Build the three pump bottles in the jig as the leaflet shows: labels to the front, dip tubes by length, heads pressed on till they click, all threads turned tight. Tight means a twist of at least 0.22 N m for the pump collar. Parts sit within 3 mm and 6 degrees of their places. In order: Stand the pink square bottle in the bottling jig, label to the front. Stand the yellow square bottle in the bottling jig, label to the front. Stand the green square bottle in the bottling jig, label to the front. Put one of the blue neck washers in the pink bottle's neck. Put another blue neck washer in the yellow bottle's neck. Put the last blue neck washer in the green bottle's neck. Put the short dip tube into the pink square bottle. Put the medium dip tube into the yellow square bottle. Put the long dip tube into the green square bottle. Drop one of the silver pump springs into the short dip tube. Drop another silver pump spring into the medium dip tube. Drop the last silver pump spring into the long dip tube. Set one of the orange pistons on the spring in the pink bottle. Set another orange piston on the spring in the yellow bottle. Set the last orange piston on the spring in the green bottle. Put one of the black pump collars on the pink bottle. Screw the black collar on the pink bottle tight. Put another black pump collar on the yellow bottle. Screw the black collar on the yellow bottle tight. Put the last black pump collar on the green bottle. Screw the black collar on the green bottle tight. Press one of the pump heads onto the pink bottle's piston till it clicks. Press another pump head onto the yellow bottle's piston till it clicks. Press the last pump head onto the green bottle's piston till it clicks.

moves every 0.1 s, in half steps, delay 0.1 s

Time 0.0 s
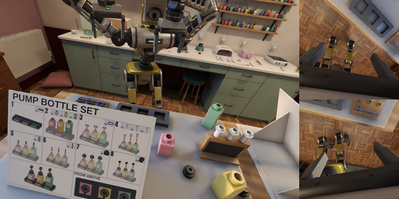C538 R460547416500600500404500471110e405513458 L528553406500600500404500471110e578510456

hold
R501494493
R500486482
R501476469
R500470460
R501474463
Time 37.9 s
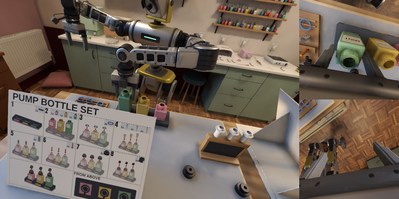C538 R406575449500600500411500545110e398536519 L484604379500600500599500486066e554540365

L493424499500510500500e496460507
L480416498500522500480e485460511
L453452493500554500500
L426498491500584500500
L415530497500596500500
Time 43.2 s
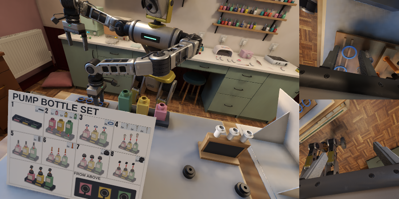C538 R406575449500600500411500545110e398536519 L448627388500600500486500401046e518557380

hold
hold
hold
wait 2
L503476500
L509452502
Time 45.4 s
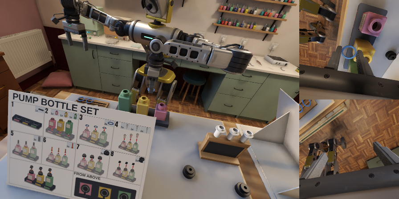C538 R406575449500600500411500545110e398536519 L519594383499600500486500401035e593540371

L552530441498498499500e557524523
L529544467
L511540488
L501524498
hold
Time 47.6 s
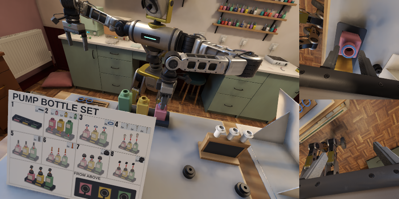C538 R406575449500600500411500545110e398536519 L529604372500600500487500401045e601546374

hold
R499504502500502500500
R496510502500504497500
R496516502498506496500e499518504
R494520500498508496500e498524506
R494526500498508496500e496536502
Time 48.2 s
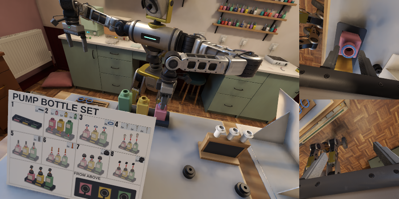C538 R405578449502600499413503549110e398540519 L529604372500600500487500401045e601546374

R497532497498508496500e494542498
R501536490498506496500e494544492
R506538484498504496500e492548485
R511540478501504496500
R514538472500500497500e489546464
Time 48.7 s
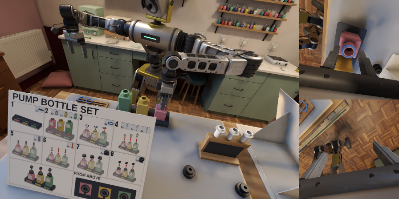C538 R406588446507600498416507554110e395555515 L529603372500600499487499401045e601545374

R518534465500496500500e489518467
R522528466502496501500e489520461
R522524463500494503500e490526454
R520520465500492506500e492518455
R519514469500492506500e493512459
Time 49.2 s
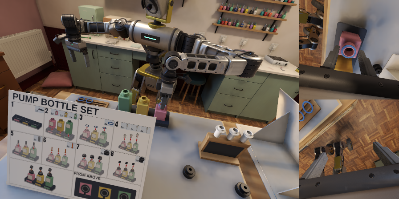C538 R411596436505600499413505549110e393561504 L529604372500600500487500401045e601546374

R517510472500494506500e495504461
R513508477500494506500e496502465
R509504484502494504500e497504476
R504502493500498503500e499502489
R503500497e498496499
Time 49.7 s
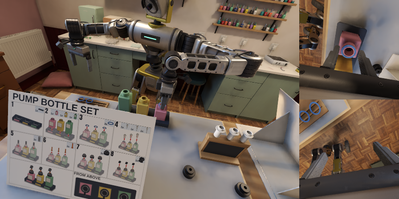C538 R415597431500600500411500545110e392562496 L529604372500600500487500401045e601546374

R503500500500500500500e499498502
R500500500
hold
R501502498500502500460 L500498500
R509508481500518500460 L506480500
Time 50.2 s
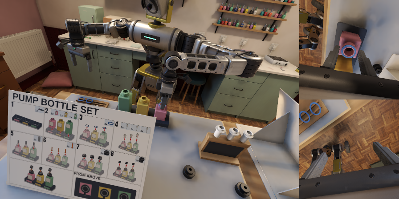C538 R415597430500600500411500546092e392562496 L529603372500600500487500401045e601546374

R519516461500538500460e500518455 L514460499
R531528434500562500476e502516425 L545452494
R543538412500582500500e507514405 L577450488
R549540399500596500500e517518393 L598450485
R550542395500600500500e524514394 L605454486
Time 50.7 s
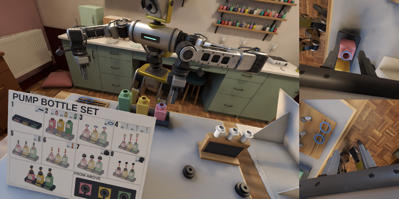C538 R424606411500600501455500589046e394567474 L544591370500600499487499401045e615544384

R545548404499592502500e532516403 L601458488
R538550414499582502500 L593460488
R525550445497554500500 L570470490
R511546478497522500500 L546482493501500498500
R501528496498506499500 L524492497
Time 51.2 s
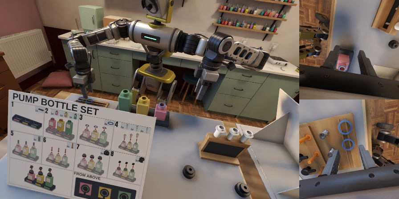C538 R433618393500600500513500599046e401572457 L566582368500600500487500401045e627548399

hold
hold
R500500500
R500502500
R500514500
R497528500
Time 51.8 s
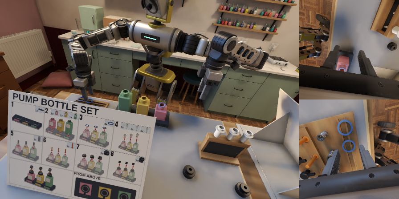C538 R433621393500600500514500599046e401573458 L567582367500600500487500401045e628548400

R497532500
R499528502
R500516500
hold
hold
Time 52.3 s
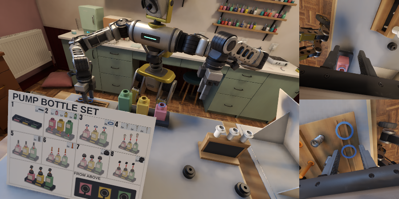C538 R432626393500600500514500599046e402576458 L567582367500600500487500401045e628548400

R500500500500500500487
hold
hold
hold
R500478500
R500452500
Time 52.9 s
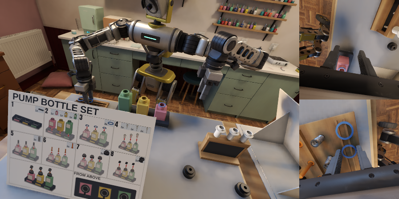C538 R432626393500600500514500599035e402575458 L567582367500600500487500401045e628548400

R506422500
R516404500500498500500e494450479
R542402497500496500500e499436467
R569414497500494500500e508420454
R593436494500490500500e521436446 L500500500
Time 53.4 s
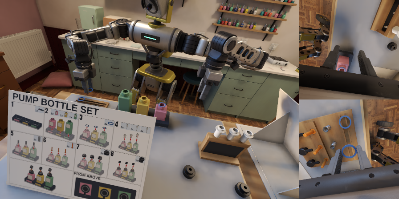C538 R439603393500600500512500599035e401560451 L567581367500600500487500401045e628548400

R607456493500488500500e537450437
R613466490500488500500e545452433
R612468484500490500500
R611468477501488498500e571466429
R611466470501488498500e575454436
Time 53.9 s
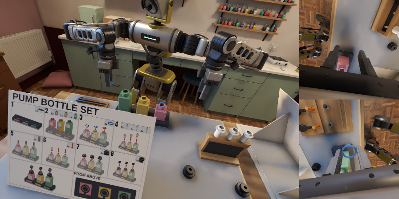C538 R469592390500600500501500600035e416548433 L567581367500600500487500401045e628548400

R608468465500488500500e585460439
R604470458500488500500e596472443
R602480454498488499500
R595496456498490499500
R572528467498492499500
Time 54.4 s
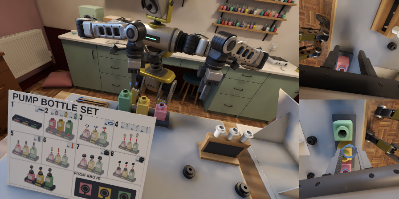C538 R498585379500600500490500600035e442541419 L567581367500600500487500401045e628548400

R544556477
R519558487498498499500
R505544497
R500524500
hold
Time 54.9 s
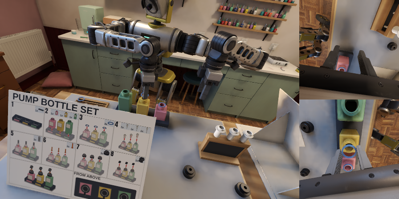C538 R506596376500600500487500599035e447546416 L567581367500600500487500401045e628548400

hold
hold
R499506502
R497510500
R497512500
R500512500
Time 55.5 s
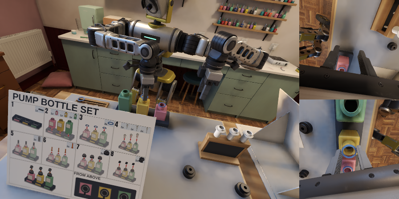C538 R506598375500600500487500599035e447547417 L567581367500600500487500401045e628548400

R500508500
R500502500500500500510
hold
hold
hold
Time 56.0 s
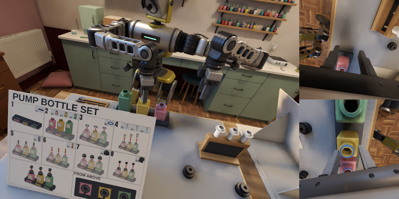C538 R506599376500600500487500599045e447548417 L567581367500600500487500401045e628548400

hold
R500498500
R500496500
hold
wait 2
R497476500
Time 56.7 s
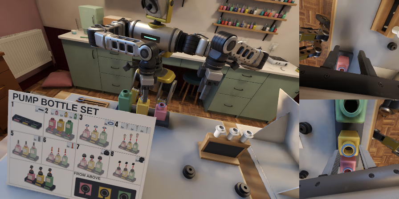C538 R506599376500600500487500599045e447548417 L567581367500600500487500401045e628548400

R492452501
R463440502500504500500
R429444504500506500500
R404472506500508500500
R389506508502510501500
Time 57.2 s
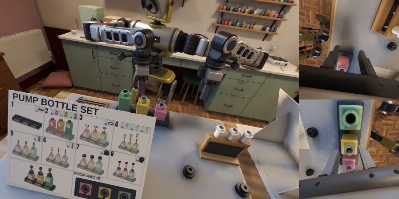C538 R495586376500600499490501600045e436542421 L567581367500600500487500401045e628548400

R382524510502510501500
R382528513500510500500
R384528520500512500500
R384528526502512501500
R386528530502510501500
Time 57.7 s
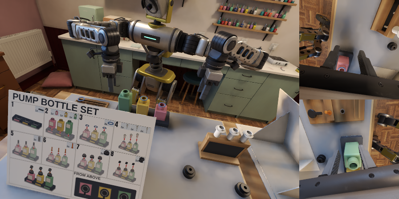C538 R463593380500600500501500600045e413547435 L567581367500600500487500401045e628548400

R389528535500510500500
R389528541500510500500
R392528544500510500500
R402540542502510501500
R414552537502508501500
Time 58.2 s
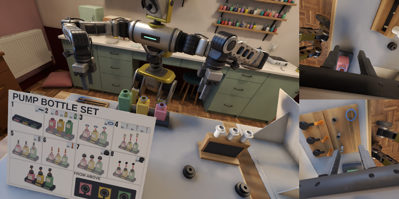C538 R432601390500600500510500599045e398552456 L567581367500600500487500401045e628548400

R439566527500506500500
R464572516500504500500
R483562507
R494546500
R500524500
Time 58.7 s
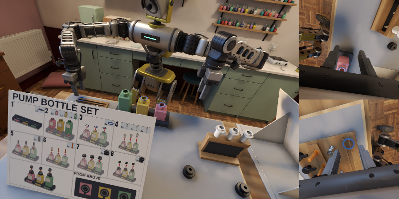C538 R420618396500600500514500599045e396558463 L567581367500600500487500401045e628548400

hold
hold
hold
R501514498
R500530497500502500500
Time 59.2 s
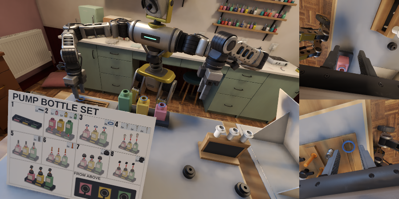C538 R421621395500600500514500599045e396559463 L567581367500600500487500401045e628548400

R500534500
R500526500
R500514500
hold
hold
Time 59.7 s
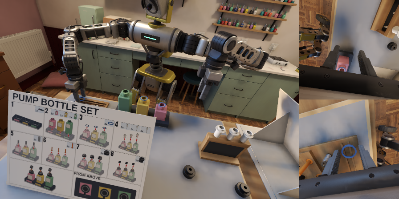C538 R421626395500600500515500599045e396562462 L567581367500600500487500401045e628548400

R500500500500500500488
hold
hold
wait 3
R501478498
R507452498500498500500
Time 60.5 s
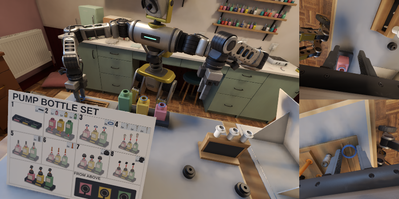C538 R421626395500600500515500599035e396561462 L567581367500600500487500401045e628548400

R521424494500494500500
R539412489500490500500
R567418482500484500500
R589436475500478500500e526468440
R602448472500474500500
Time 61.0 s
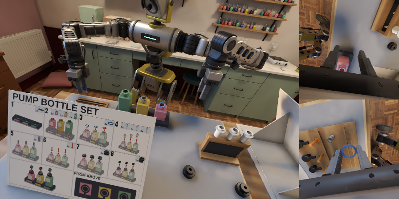C538 R432606392500600500505500600035e399553454 L567581368500600500487500401045e628548400

R606456471500474500500
R609458470500474500500
R609460470501474498500
R606460471501474498500
R606460471500474500500
